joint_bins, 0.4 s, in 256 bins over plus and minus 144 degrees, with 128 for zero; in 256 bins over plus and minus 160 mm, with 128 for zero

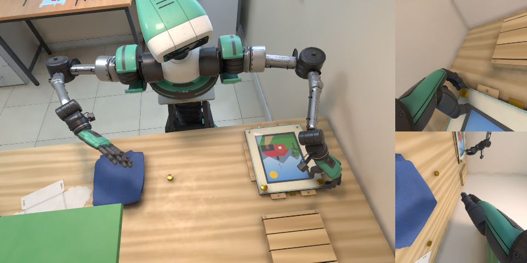R joints 110 103 -80 133 -75 41 110, 497 -293 189, 76 -12 -64, 17 99 2, 30, tips 55 104 74, 27 144 97, 5 153 102, -18 145 97, -40 123 85. L joints 118 81 -108 102 54 -75 78, 551 491 35, -1 1 -100, -63 -78 0, 42, tips 16 -15 125, 24 -73 125, 6 -72 125, -10 -41 63, -21 -39 59. Torso joints 136. Base. Camera 888 56 922, -57 -1 -82, 7 100 -6

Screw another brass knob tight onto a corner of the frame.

128 128 128 128 128 128 128 80 128 128 128 128 128 128 128 128 128 128 128 128 128 128 128 129 128 130 128 129 126 127 97 127 124 128 128 130 128 128 128 128 128 128 129 128 128 129 128 128 128 128
